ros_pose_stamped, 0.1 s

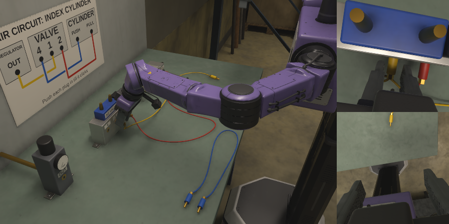R 336 -125 1230, 0 0 -100, 0 -100 0, 94. L 624 385 924, 37 -1 -93, -2 -100 0, 28. Base. Camera 172 1064 1529, 31 -75 -58, -92 -38 0
right_pose: {position: {x: 0.3362, y: -0.1253, z: 1.2298}, orientation: {x: -1.000, y: -0.001, z: -0.001, w: 0.000}}
right_gripper: {position: 0.0940}
left_pose: {position: {x: 0.6241, y: 0.3852, z: 0.9243}, orientation: {x: 0.982, y: -0.008, z: 0.189, w: 0.003}}
left_gripper: {position: 0.0276}
base: {forward: 0.0000, left: 0.0000, turn_left: 0.000}

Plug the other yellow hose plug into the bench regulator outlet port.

right_pose: {position: {x: 0.3358, y: -0.1253, z: 1.2299}, orientation: {x: -1.000, y: -0.001, z: -0.001, w: 0.000}}
left_pose: {position: {x: 0.6027, y: 0.3503, z: 0.9497}, orientation: {x: 0.975, y: -0.115, z: 0.187, w: 0.024}}
base: {forward: 0.0000, left: 0.0000, turn_left: 0.001}
